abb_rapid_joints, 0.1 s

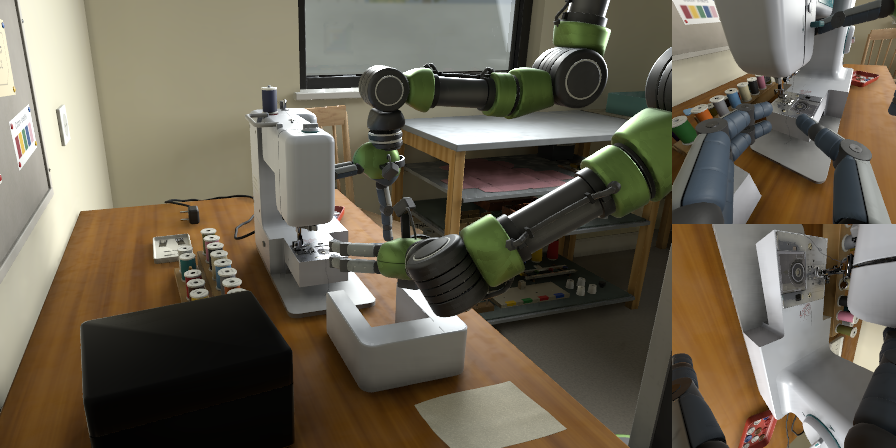R joints -1 2 92 -1 -98 -6, 552 -202 112, 58 8 -81, 80 11 58, 126, tips 0 -103 127, 12 101 130, -12 103 129. L joints -7 17 42 80 -79 -31, 572 -46 109, 60 -78 -17, -80 -58 -17, 26, tips 0 22 146, 12 -21 147, -12 -21 147. Torso joints 728. Base. Camera 721 726 433, -16 -93 -34, -99 17 0
T_ROB_R: MoveAbsJ [-1.3,2.4,92.0,-0.5,-98.4,-6.3], vmax, fine, tool0;
T_ROB_R: g_MoveTo 126.1;
T_ROB_R: Set_thumb [0.0,-103.1,126.9];
T_ROB_R: Set_index [11.5,101.0,130.3];
T_ROB_R: Set_middle [-11.5,102.8,128.6];
T_ROB_L: MoveAbsJ [-7.2,16.7,41.9,80.0,-79.5,-31.1], vmax, fine, tool0;
T_ROB_L: g_MoveTo 25.7;
T_ROB_L: Set_thumb [0.0,21.9,145.5];
T_ROB_L: Set_index [11.5,-20.9,146.5];
T_ROB_L: Set_middle [-11.5,-20.9,146.5];
Set_torso [728.2];
Set_base [0.0,0.0,0.0];

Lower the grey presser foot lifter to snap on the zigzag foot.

T_ROB_R: MoveAbsJ [-1.3,2.1,93.2,-0.5,-99.2,-6.3], vmax, fine, tool0;
T_ROB_R: Set_thumb [0.0,-103.3,126.7];
T_ROB_R: Set_index [11.5,103.0,128.7];
T_ROB_R: Set_middle [-11.5,103.4,128.1];
T_ROB_L: MoveAbsJ [-7.2,16.6,41.9,80.0,-79.5,-31.1], vmax, fine, tool0;
T_ROB_L: g_MoveTo 25.9;
T_ROB_L: Set_thumb [0.0,22.0,145.7];
T_ROB_L: Set_index [11.5,-21.3,146.6];
T_ROB_L: Set_middle [-11.5,-21.3,146.6];
